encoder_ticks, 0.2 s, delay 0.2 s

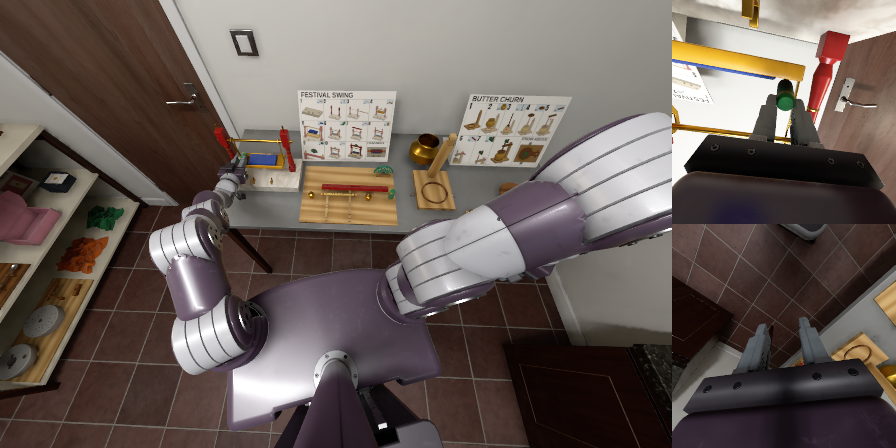R joints 87 -9 37 115 0 37 -32, 77 -456 278, 0 1 -100, 82 57 1, 40. L joints 12 74 45 20 -39 -44 25, 745 237 137, 95 -24 -18, 25 97 1, 23. Torso joints 835. Base. Camera 4 -14 851, 45 -10 -89, -21 -98 0
3035,1948,2469,3362,2051,2466,1683,40,2188,2887,2556,2273,1601,1550,2334,23,835,0,0,2048

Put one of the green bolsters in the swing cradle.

3036,1948,2469,3362,2051,2466,1682,40,2176,2987,2458,2237,1595,1583,2355,0,835,0,0,2048
